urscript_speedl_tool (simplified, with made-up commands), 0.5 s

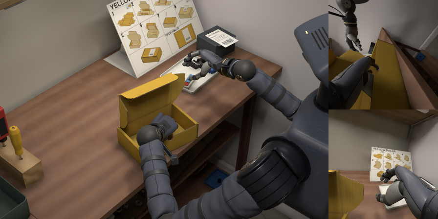R 96 1082 1498, -67 72 17, -28 -46 84, 40, tips 15 19 124, 24 74 125, 6 74 125, -10 40 66, -21 39 60. L 1 1210 1301, -22 83 51, -69 24 -69, 55, tips -1 -4 121, 23 -75 125, 6 -75 125, -10 -40 66, -21 -39 59. Base. Camera 1227, 0 64 76, 100 -1 0

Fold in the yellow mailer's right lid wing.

right: speedl(in_tool([-0.003, 0.002, 0.003, -0.02, -0.01, 0.01]), a=5)
right: rq_move(149)
right: set_thumb([0.000, 0.000, 0.000])
right: set_index([0.000, 0.000, 0.000])
right: set_middle([0.000, 0.000, 0.000])
right: set_ring([0.000, 0.000, 0.000])
right: set_little([0.000, 0.000, 0.000])
left: speedl(in_tool([0.000, 0.000, 0.000, 0.00, 0.00, 0.00]), a=5)
left: rq_move(151)
left: set_thumb([0.013, -0.030, 0.000])
left: set_index([0.000, 0.000, 0.000])
left: set_middle([0.000, 0.000, 0.000])
left: set_ring([0.000, 0.000, 0.000])
left: set_little([0.000, 0.000, 0.000])
set_base([0.000, 0.000, 0.000])
